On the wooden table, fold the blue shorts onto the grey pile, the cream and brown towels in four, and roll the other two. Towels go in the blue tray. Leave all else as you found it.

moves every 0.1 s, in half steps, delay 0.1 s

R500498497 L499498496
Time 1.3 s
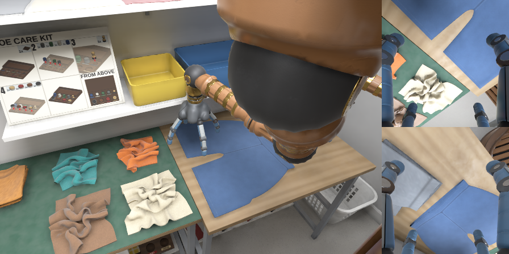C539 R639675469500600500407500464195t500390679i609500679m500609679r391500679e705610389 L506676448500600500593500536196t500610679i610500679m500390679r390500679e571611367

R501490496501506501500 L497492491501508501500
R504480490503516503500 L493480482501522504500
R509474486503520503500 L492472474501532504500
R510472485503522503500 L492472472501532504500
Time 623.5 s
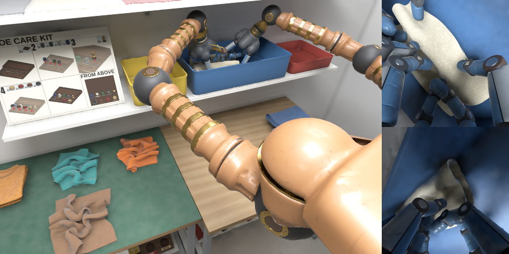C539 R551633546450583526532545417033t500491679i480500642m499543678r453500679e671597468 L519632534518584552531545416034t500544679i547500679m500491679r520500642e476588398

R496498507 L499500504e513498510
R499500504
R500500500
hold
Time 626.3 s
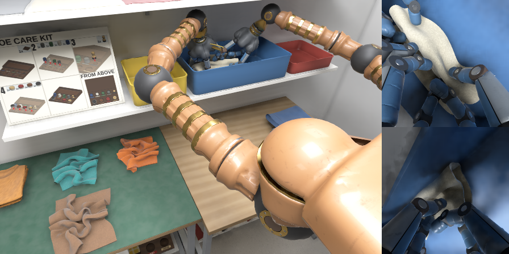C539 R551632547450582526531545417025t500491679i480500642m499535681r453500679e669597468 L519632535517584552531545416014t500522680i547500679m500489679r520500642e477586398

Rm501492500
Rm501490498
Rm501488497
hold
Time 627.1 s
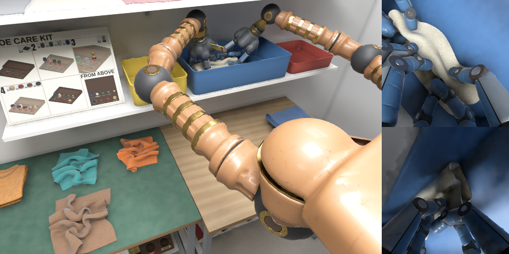C539 R551632547450582526531546417013t500489680i480500642m499523680r454500678e669597469 L519632535517584552531545416014t500522680i547500679m500489679r520500642e477587398

hold
hold
R500500497 L500500497
R500502497 L500502497
hold
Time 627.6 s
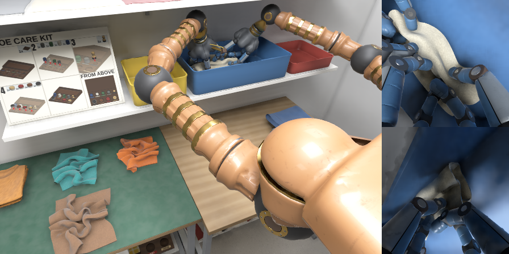C539 R551632547450582526531546417013t500489679i480500642m499522680r454500678e669597469 L519632535517584552531545416013t500522680i547500679m500489679r520500642e477587398

hold
hold
R501502499 L500502497
hold
R500502497 L500502497
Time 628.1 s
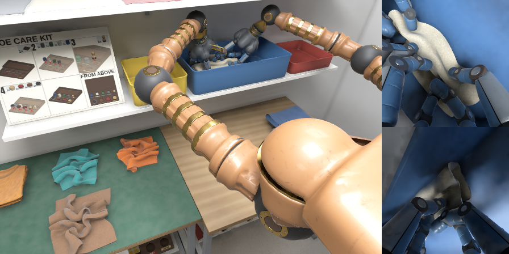C539 R551633547450582526531546417013t500489679i480500642m499522680r453500678e669598468 L519633535517584552531545416013t500522680i547500679m500489679r520500642e477587398

Re492496500
hold
Rm501498499 L501500499
hold
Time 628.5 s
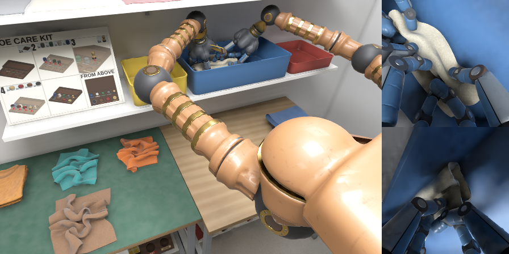C539 R551633547450582526531546417013t500489679i480500642m499522680r453500678e670597468 L519633535517584552531545416013t500522680i547500679m500489679r520500642e477587398

R501500499
R501502499
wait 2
R500502497
R500504497
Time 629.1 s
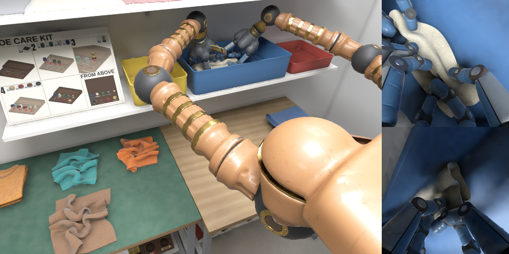C539 R551633547450582526531546417013t500489679i480500642m499522680r453500678e670597468 L519633535517584552531545416013t500522680i547500679m500489679r520500642e477587398

hold
hold
hold
R499504499
hold
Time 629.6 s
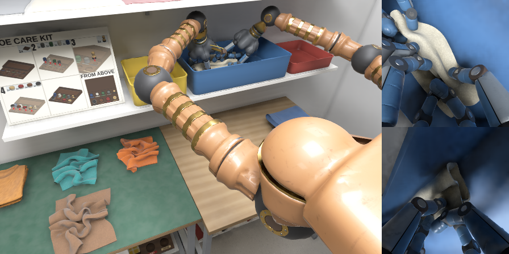C539 R551634547449582526531546417013t500489679i480500642m499521680r453500678e670597468 L519633535517584552531545416013t500522680i547500679m500489679r520500642e477587398

R500504497
hold
hold
hold
R503502492499500499500 L503500492
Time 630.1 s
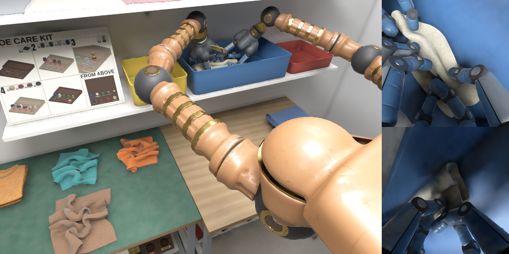C539 R551634547449582526531546417012t500489679i480500642m498521680r453500678e670598468 L519633535517584552531545416013t500522680i547500679m500489679r520500642e477587399

R504502484 L504500484499500499500
R506500483497500497500 L506498483497500500500
R507500482 L506498483497500500500
R507500482496500499500 L506498483
